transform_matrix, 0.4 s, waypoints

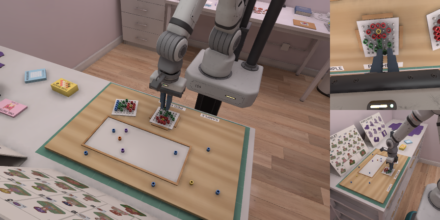R 457 -87 54, 0 0 -100, 7 -100 0, 9. Camera 944 99 528, -68 -26 -69, -43 90 8
matrix: 0.998 0.067 -0.002 0.457 0.067 -0.998 0.003 -0.087 -0.001 -0.003 -1.000 0.054; gripper: 0.009

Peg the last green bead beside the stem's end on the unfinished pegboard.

matrix: 0.998 0.067 -0.003 0.457 0.067 -0.998 0.000 -0.088 -0.003 0.000 -1.000 0.043; gripper: 0.007
